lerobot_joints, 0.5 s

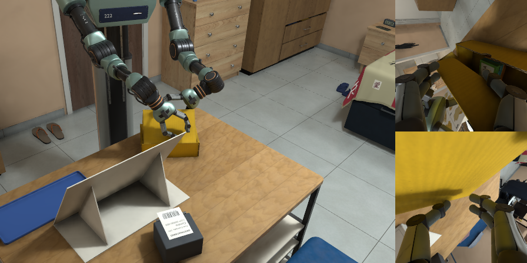R joints 41 -15 50 21 -69 -74, 682 29 116, 30 55 -78, 10 79 60, 34, tips 0 -29 146, 12 23 146, -12 23 146. L joints 33 -2 59 55 -97 -105, 561 25 129, -12 -83 -55, 30 50 -81, 80, tips 0 49 146, 12 -48 147, -12 -48 146. Torso joints 820. Base. Camera 1782 -558 955, -71 43 -56, 47 88 7
{"right_j1.pos": 41.4, "right_j2.pos": -14.6, "right_j3.pos": 49.9, "right_j4.pos": 21.1, "right_j5.pos": -69.2, "right_j6.pos": -74.4, "right_grip.pos": 27, "right_thumb_x.pos": 0.0, "right_thumb_y.pos": -28.7, "right_thumb_z.pos": 146.4, "right_index_x.pos": 11.5, "right_index_y.pos": 23.0, "right_index_z.pos": 146.3, "right_middle_x.pos": -11.5, "right_middle_y.pos": 22.8, "right_middle_z.pos": 146.4, "left_j1.pos": 32.9, "left_j2.pos": -2.2, "left_j3.pos": 59.4, "left_j4.pos": 54.8, "left_j5.pos": -97.0, "left_j6.pos": -105.1, "left_grip.pos": 63, "left_thumb_x.pos": 0.0, "left_thumb_y.pos": 49.0, "left_thumb_z.pos": 145.5, "left_index_x.pos": 11.5, "left_index_y.pos": -47.9, "left_index_z.pos": 146.8, "left_middle_x.pos": -11.5, "left_middle_y.pos": -48.0, "left_middle_z.pos": 146.4, "t1.pos": 820.2, "forward.pos": 0.0, "left.pos": 0.0, "turn_left.pos": 0.0}

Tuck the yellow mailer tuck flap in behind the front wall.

{"right_j1.pos": 41.5, "right_j2.pos": -14.6, "right_j3.pos": 49.6, "right_j4.pos": 21.3, "right_j5.pos": -69.2, "right_j6.pos": -74.3, "right_grip.pos": 22, "right_thumb_x.pos": 0.0, "right_thumb_y.pos": -22.3, "right_thumb_z.pos": 145.3, "right_index_x.pos": 11.5, "right_index_y.pos": 23.3, "right_index_z.pos": 146.4, "right_middle_x.pos": -11.5, "right_middle_y.pos": 23.7, "right_middle_z.pos": 146.2, "left_j1.pos": 33.4, "left_j2.pos": -1.9, "left_j3.pos": 58.6, "left_j4.pos": 54.8, "left_j5.pos": -100.0, "left_j6.pos": -107.2, "left_grip.pos": 64, "left_thumb_x.pos": 0.0, "left_thumb_y.pos": 48.9, "left_thumb_z.pos": 145.5, "left_index_x.pos": 11.5, "left_index_y.pos": -48.2, "left_index_z.pos": 146.8, "left_middle_x.pos": -11.5, "left_middle_y.pos": -48.3, "left_middle_z.pos": 146.3, "t1.pos": 820.2, "forward.pos": 0.0, "left.pos": 0.1, "turn_left.pos": 0.0}
